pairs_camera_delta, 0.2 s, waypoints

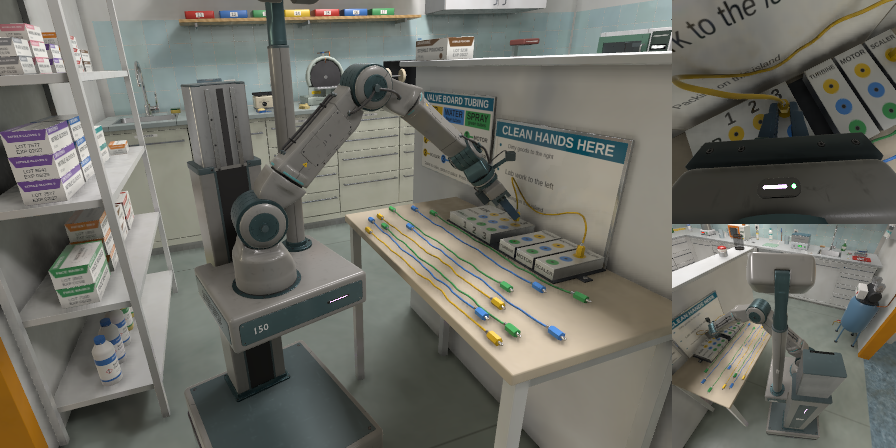R 497 -30 1131, 68 70 23, -8 37 -92, 16. Base. Camera 1193, -5 -93 -37

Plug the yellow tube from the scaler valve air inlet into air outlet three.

position x=+1 y=+9 z=+4 grip=-16 | base forward=+0 left=+0 turn_left=+0.0
